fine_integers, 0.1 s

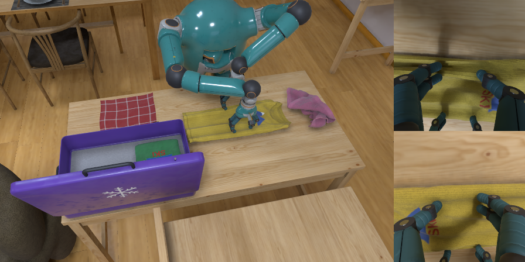R 554 6 37, 0 -3 -100, -1 -100 3, 61, tips 0 -40 145, 12 38 147, -12 39 146. L 416 5 38, 1 -2 -100, 1 100 -2, 61, tips 0 40 146, 12 -39 147, -12 -39 147. Base. Camera 1339 -383 1097, -60 14 -79, 21 98 1
55441,611,3655,31151,-134,2,6120,0,-3977,14541,1151,3843,14663,-1152,3862,14646,41554,466,3842,204,31308,-241,6116,0,3962,14563,1152,-3864,14661,-1152,-3863,14662,0,0,0

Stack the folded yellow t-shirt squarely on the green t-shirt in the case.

55423,643,3172,31178,-51,-22,6160,0,-3946,14548,1152,3817,14669,-1151,3864,14651,41524,522,3304,160,31305,-276,6152,0,3961,14546,1151,-3809,14656,-1151,-3832,14657,-15,7,0
